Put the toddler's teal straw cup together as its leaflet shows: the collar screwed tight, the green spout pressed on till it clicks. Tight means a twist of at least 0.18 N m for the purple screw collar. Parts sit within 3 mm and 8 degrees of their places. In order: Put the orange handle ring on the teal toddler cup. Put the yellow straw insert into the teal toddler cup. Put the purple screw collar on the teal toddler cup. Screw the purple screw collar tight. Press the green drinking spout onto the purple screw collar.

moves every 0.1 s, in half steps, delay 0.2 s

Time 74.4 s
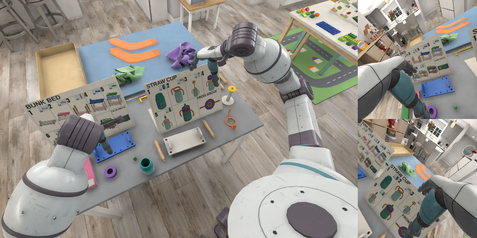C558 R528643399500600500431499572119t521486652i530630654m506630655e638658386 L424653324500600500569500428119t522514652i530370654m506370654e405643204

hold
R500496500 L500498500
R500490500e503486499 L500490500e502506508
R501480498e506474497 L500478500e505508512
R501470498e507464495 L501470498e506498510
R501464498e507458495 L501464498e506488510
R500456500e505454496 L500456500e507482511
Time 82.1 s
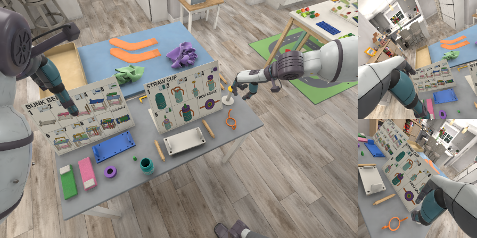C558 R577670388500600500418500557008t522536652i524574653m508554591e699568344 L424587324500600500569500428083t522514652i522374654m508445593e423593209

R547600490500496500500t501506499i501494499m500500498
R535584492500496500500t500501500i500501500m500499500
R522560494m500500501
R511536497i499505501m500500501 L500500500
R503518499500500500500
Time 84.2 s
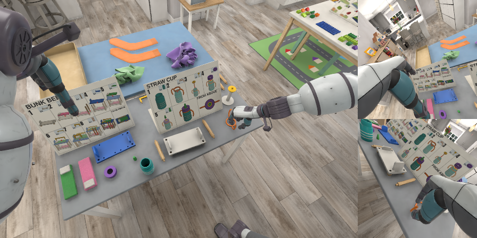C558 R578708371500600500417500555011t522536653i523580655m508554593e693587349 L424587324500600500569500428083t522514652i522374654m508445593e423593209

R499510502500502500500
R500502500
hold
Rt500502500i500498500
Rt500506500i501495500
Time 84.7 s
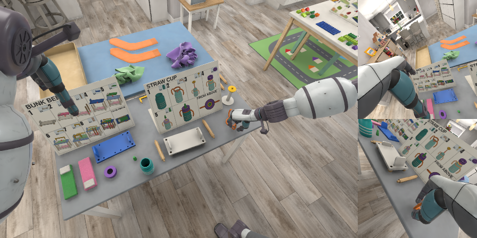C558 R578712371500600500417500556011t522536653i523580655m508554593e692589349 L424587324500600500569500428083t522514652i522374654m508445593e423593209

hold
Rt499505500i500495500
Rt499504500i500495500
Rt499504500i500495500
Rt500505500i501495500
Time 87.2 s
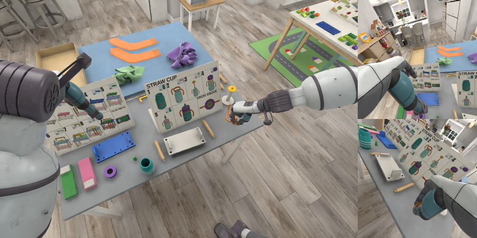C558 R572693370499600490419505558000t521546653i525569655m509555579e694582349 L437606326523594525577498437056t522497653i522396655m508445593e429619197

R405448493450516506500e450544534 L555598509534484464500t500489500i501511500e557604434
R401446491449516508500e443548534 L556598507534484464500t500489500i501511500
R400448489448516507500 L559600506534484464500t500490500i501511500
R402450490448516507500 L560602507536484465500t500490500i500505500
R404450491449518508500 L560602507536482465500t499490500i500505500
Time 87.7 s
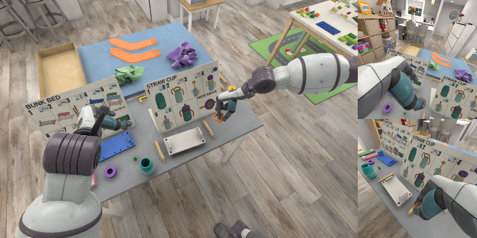C558 R548678366489586450426527562000t521546653i525569655m509555579e680594357 L452630329544571556584489447032t522481653i523413655m508446593e445647180

R405452489450518506500 L560602507534482464500t500490500i500503500
R403452488450516506500 L562602508534482464500t500500499i500502500
R403454488449516508500 L561602510535482467500t501492498i502510498m500500498
R403454488449518508500 L561602510535484467500t500498500i500501500m500500501
R406454487449518508500e433540512 L555592509531484470500m500500501e643562481
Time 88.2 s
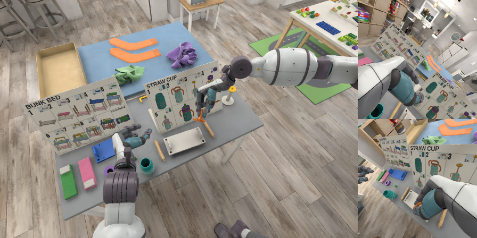C558 R521663361475553419433551554000t521546653i525569655m509555579e662608363 L469655332550533580586477455018t521470653i523419655m508446593e479675168

R407454485449518508500 L549578507525486473500t500499501e623546490
R414460485455516506500 L535556507518490480500t500497500i500502500
R425468487460514505500 L521538503511494488500t500490498i501510498m500500496
R445476491472510505500 L508516502506496494500t500498500i500499500m501500500
R467486493482506503500 Lm500500501
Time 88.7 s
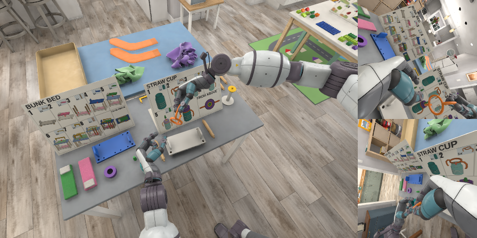C558 R496649357460511409436568536000t521546653i525569655m509555579e645619365 L480673335545502589584466458011t522465653i523422655m508445593e506686165

R486494496490504501500 L502502501
R497498498
hold
Rt503512496
hold
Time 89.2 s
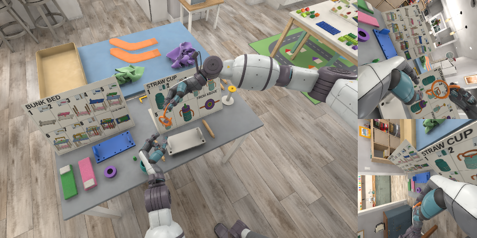C558 R489646356456499410437571530000t521546653i525569655m509555579e641621365 L481675335544500590584466459010t522464653i523420655m508445593e508686166

hold
L504498505501498503500
L508498514501496503500
L515498527501494503500
L520498537500492504500
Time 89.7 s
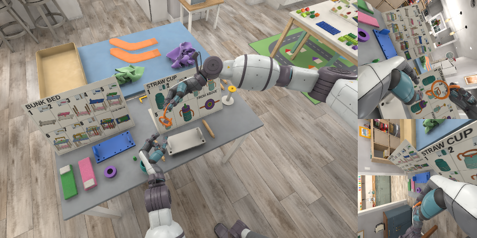C558 R489646356456500410437571531000t521547653i524569655m509555579e641621365 L481674335543500590585467460011t522464653i523420655m508445593e511687167

L523498544500494504500
L522498545501496503500
L517500542
L516502537500498500500
L512500528
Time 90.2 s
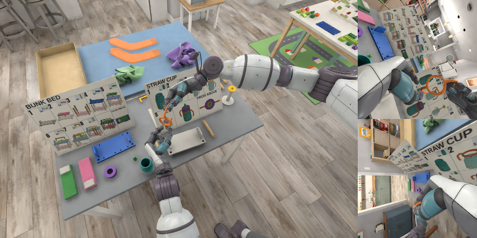C558 R489646356456500410437571531000t521547653i524569655m509555579e642621365 L486674346539501592588469463011t522464653i523420655m508445593e523691180

L507500516
L503498506
hold
L500500500
hold
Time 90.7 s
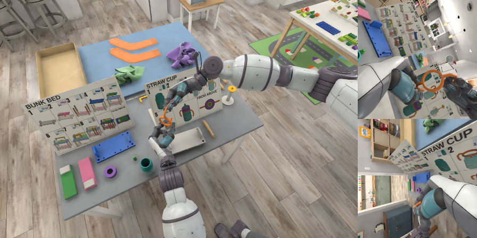C558 R489646356456500410437571531000t521547653i524569655m509555579e642621365 L488674351538501592588469464011t522464653i523420655m508445593e526691185

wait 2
Lt500499500i500501500
L503500499t500495499i500504499m500500498
Lt500499500i500501500m500501500
Lt500496500i500503500
Li500503501m500500501
Lt500497500
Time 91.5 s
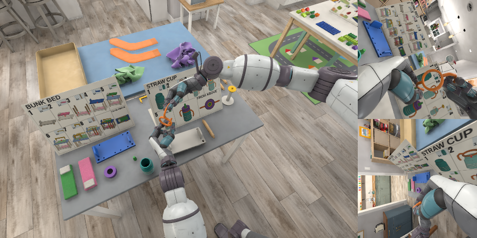C558 R489646356456500410437571531000t521547653i524569655m509555579e642621365 L489674351538501592588469464007t522461653i523422655m508446593e527691185

Lt500496500i501505500
Li501506500
Lt500497500i501506500
Lt499496500i500506500
Lt499500500
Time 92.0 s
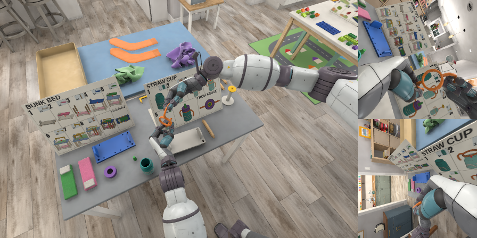C558 R489646356456500410437571531000t521547653i524569655m509555579e642621365 L489674351538501592588469464000t522456653i524429656m508446593e527691185

Lt500496499i501506498m500500498
Lt501491497i502509496m500501496
Lt502487496i502510496
Lt501488496m500500496
Li501512496m500500496
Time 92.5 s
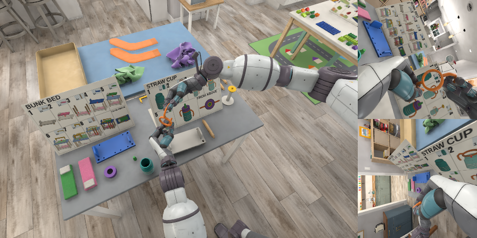C558 R489646356456500410437571531000t521547653i524569655m509555579e642621365 L489674351538501592588469464000t522455653i525432655m508446590e527691185

Li502512496m500500496
Lm500500496
Rt502508498i502491497
Rt501503499i501497499 Lm500500496
R501500503t500499500i500501500
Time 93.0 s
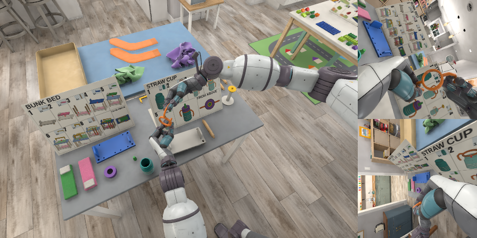C558 R489646356456500410437571531000t521547653i525569655m509555579e642621365 L489674351538501592588469464000t521455653i525432655m508446584e527691185

Lt502489497m501500497
Ri499501500 Lm500499498
Rt500499500
Rt500497500i499503500 Lm500498498
Rt500493500i499508500m500499503
Rt501490500i499510500m500500505
